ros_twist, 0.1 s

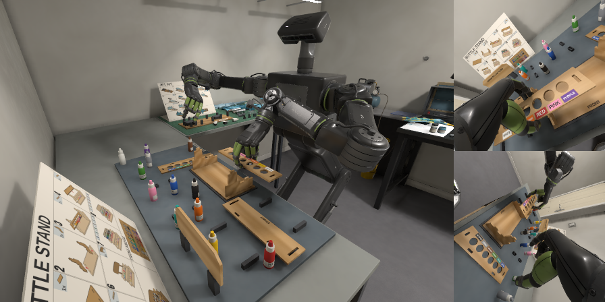R 450 -247 1022, 49 3 -87, -4 100 2, 52, tips 15 2 125, 15 92 126, 6 44 74, -10 40 66, -21 39 60. L 413 93 939, 0 1 -100, -100 -1 0, 52, tips 15 -12 124, 23 -80 125, 6 -80 125, -10 -42 56, -22 -41 52. Base. Camera 850 588 1283, -53 -74 -42, -81 59 -1

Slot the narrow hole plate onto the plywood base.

right_twist: {linear: {x: 0.000, y: 0.000, z: 0.000}, angular: {x: 0.00, y: 0.00, z: 0.00}}
right_gripper: {position: 0.052}
right_thumb: {thumb_x: 0.000, thumb_y: 0.000, thumb_z: 0.000}
right_index: {index_x: 0.000, index_y: 0.000, index_z: 0.000}
right_middle: {middle_x: 0.000, middle_y: 0.000, middle_z: 0.000}
right_ring: {ring_x: 0.000, ring_y: 0.000, ring_z: 0.000}
right_little: {little_x: 0.000, little_y: 0.000, little_z: 0.000}
left_twist: {linear: {x: -0.010, y: -0.224, z: -0.024}, angular: {x: 0.00, y: 0.00, z: 0.00}}
left_gripper: {position: 0.038}
left_thumb: {thumb_x: 0.000, thumb_y: 0.000, thumb_z: 0.000}
left_index: {index_x: 0.000, index_y: 0.000, index_z: 0.000}
left_middle: {middle_x: 0.000, middle_y: 0.000, middle_z: 0.000}
left_ring: {ring_x: 0.000, ring_y: 0.000, ring_z: 0.000}
left_little: {little_x: 0.000, little_y: 0.000, little_z: 0.000}
cmd_vel: {linear: {x: 0.000, y: 0.000}, angular: {z: 0.00}}
